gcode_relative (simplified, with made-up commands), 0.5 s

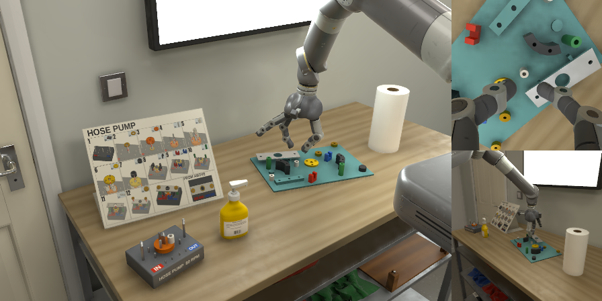R 704 -22 918, 6 5 -100, 84 54 8, 26, tips 0 -26 176, 30 124 157, 0 24 178, -30 124 157. Base. Camera -308 716 1535, 80 -38 -46, -44 -90 -1

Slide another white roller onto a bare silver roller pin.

G91 G1 X0.3 Y-0.5 Z-20.5 A-0.2 B-0.6 C0.8 S26.1
